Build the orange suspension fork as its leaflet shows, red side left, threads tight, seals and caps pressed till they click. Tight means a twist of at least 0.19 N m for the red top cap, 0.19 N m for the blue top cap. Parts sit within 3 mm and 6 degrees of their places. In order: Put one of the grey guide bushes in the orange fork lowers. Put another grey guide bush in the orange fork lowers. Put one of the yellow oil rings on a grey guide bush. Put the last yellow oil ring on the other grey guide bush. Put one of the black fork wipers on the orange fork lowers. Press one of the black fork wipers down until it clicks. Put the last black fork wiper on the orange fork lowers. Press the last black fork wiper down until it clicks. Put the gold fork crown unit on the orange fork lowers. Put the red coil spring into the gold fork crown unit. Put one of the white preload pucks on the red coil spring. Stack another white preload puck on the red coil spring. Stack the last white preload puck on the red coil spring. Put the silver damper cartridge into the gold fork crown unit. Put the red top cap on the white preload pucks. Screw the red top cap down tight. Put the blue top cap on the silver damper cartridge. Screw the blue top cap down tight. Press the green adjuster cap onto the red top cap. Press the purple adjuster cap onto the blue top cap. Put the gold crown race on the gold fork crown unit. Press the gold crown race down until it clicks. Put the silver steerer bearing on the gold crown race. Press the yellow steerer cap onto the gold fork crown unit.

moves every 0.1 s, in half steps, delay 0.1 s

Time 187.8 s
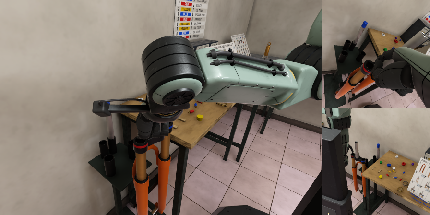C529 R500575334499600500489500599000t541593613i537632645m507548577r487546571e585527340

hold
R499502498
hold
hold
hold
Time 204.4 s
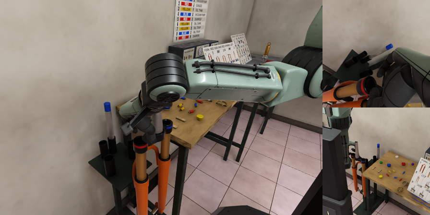C529 R491582353517597519431497572017t522531629i523582630m508553590r487549580e588528346

hold
R500498500
hold
hold
R489480508
R475462520500498500500
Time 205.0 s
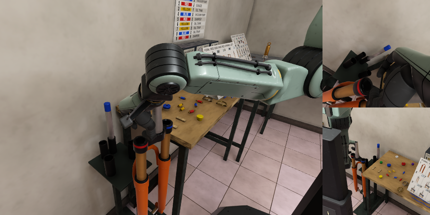C529 R490577354517597519431497572017t522531629i523582630m508553590r487549580e587528346

R457462542500484500500
R448470564502468499500
R452474580500460500500
R464476590498456501500
R480480593501454502500
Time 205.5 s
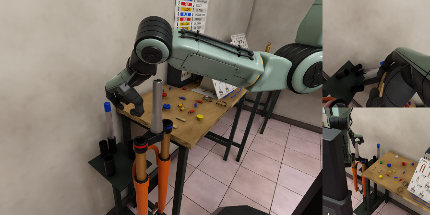C529 R478569369513597523415499553017t522531629i523582630m508553590r487549580e584527349

R489482593502454504500
R495486591499458503500
R498488590501460502500
R503490589501460502500
R507492589501460502500
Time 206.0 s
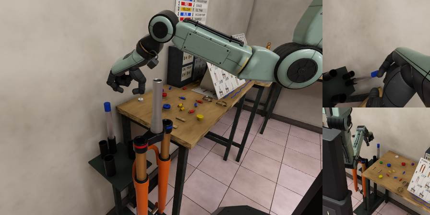C529 R476565397501597526401498510017t522531629i523582630m508553590r487549580e586527359

R508492591501460502500
R511492592500460500500
R510494595500458500500
R510496599500456500500
R511496601500456500500
